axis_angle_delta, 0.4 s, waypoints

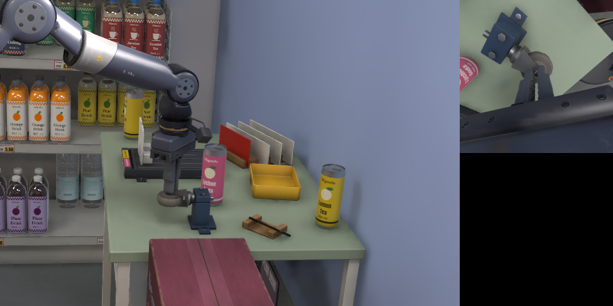R 640 -44 90, -1 -1 -100, -84 -55 1, 8. Base. Camera -78 -1360 712, 51 79 -34, 85 -52 8

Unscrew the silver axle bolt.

position: 0.0 0.1 -0.1; rotation: 0.02 0.00 1.00 40.3; gripper: 2.3
